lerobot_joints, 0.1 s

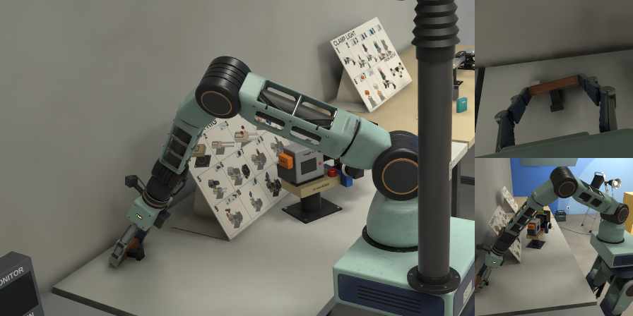R joints -25 58 -31 91 99 21 95, 728 54 23, 57 8 -82, 14 -99 0, 104. Torso joints 416. Base. Camera -418 1164 870, 53 -76 -38, -84 -54 -10
{"j1.pos": -24.6, "j2.pos": 58.2, "j3.pos": -30.5, "j4.pos": 91.3, "j5.pos": 98.6, "j6.pos": 21.4, "j7.pos": 95.1, "grip.pos": 75, "t1.pos": 416.3, "forward.pos": 0.0, "left.pos": 0.0, "turn_left.pos": 0.0}

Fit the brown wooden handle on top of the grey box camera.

{"j1.pos": -25.5, "j2.pos": 55.6, "j3.pos": -31.7, "j4.pos": 91.9, "j5.pos": 92.4, "j6.pos": 21.6, "j7.pos": 99.6, "grip.pos": 67, "t1.pos": 416.3, "forward.pos": -0.1, "left.pos": -0.2, "turn_left.pos": 0.0}
